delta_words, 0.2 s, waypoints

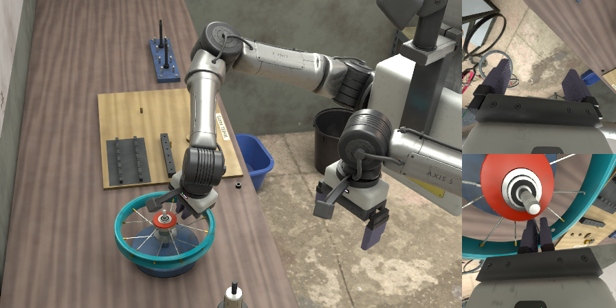R -59 895 997, -20 93 31, -69 -36 63, 8. L 230 690 748, 0 100 0, -64 0 77, 94. Base. Camera 1830, 3 60 80, 100 -5 0

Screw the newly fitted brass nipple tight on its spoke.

R up 1 near 1 tipaway 10 cw 3 tipleft 13 close 8 L right 0 B500500500
